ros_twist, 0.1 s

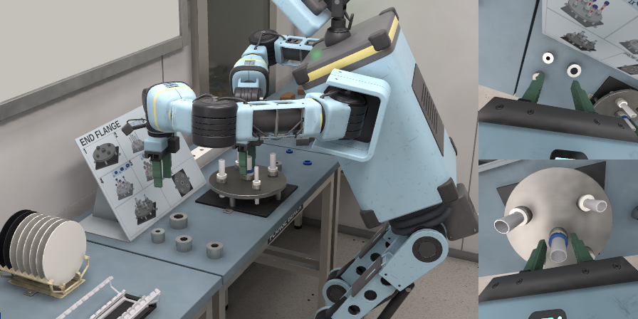R 368 -39 90, -1 0 -100, -17 -99 0, 47. L 518 258 165, 0 0 -100, -1 -100 0, 53. Base. Camera -121 1867 908, 24 -90 -37, -97 -26 -1

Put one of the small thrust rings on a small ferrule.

right_twist: {linear: {x: 0.000, y: 0.000, z: 0.091}, angular: {x: 0.00, y: 0.00, z: 0.00}}
right_gripper: {position: 0.047}
left_twist: {linear: {x: 0.000, y: 0.000, z: 0.000}, angular: {x: 0.00, y: 0.00, z: 0.00}}
left_gripper: {position: 0.053}
cmd_vel: {linear: {x: 0.000, y: 0.000}, angular: {z: 0.00}}
